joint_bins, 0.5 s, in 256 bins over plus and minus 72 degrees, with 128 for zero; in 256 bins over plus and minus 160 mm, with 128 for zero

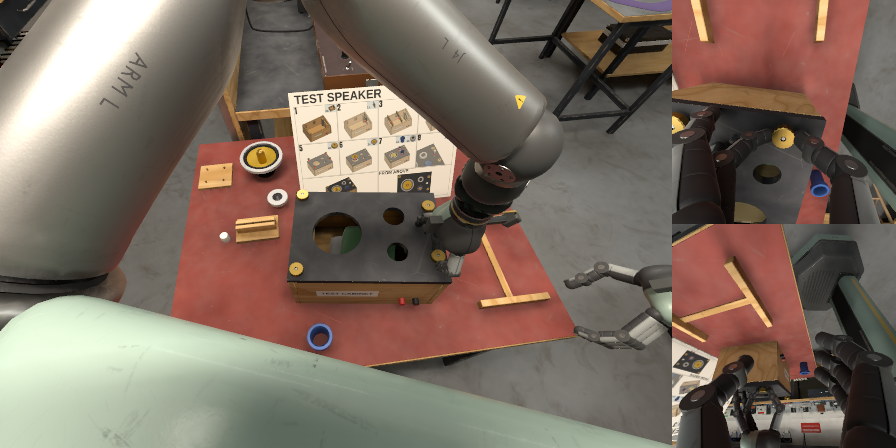R joints 112 91 -119 113 -73 30 -73, 363 -371 963, -6 57 -82, -99 -11 -1, 70, tips 0 -45 145, 23 44 147, 0 43 147, -23 43 147. L joints 120 -14 -121 98 -48 23 -141, 409 -123 960, 0 1 -100, -96 -27 -1, 20, tips 0 19 143, 23 -78 145, 0 -18 145, -23 -78 145. Torso joints 760. Base. Camera 121 12 1473, 52 12 -85, 23 -97 0

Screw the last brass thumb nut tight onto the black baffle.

128 128 128 128 128 128 128 143 128 128 128 128 128 128 128 128 128 128 128 128 129 127 127 128 131 128 118 7 128 128 128 128 128 128 128 128 128 128 128 128 128 128 128 128
